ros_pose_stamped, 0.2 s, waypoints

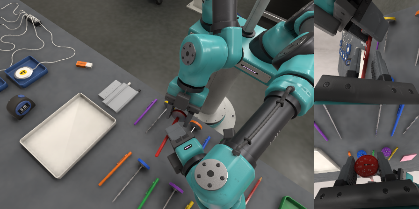R 694 58 135, 37 11 -92, -19 98 4, 44. L 750 84 149, -44 -82 -37, -4 43 -90, 25. Camera 962 156 624, -45 -29 -85, -63 77 7
right_pose: {position: {x: 0.6942, y: 0.0583, z: 0.1352}, orientation: {x: -0.091, y: 0.976, z: 0.039, w: 0.193}}
right_gripper: {position: 0.0439}
left_pose: {position: {x: 0.7501, y: 0.0837, z: 0.1489}, orientation: {x: -0.101, y: -0.821, z: 0.525, w: 0.201}}
left_gripper: {position: 0.0246}

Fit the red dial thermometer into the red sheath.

right_pose: {position: {x: 0.6937, y: 0.0582, z: 0.1351}, orientation: {x: -0.091, y: 0.976, z: 0.038, w: 0.192}}
right_gripper: {position: 0.0339}
left_pose: {position: {x: 0.7498, y: 0.0846, z: 0.1488}, orientation: {x: -0.101, y: -0.822, z: 0.524, w: 0.200}}
left_gripper: {position: 0.0317}
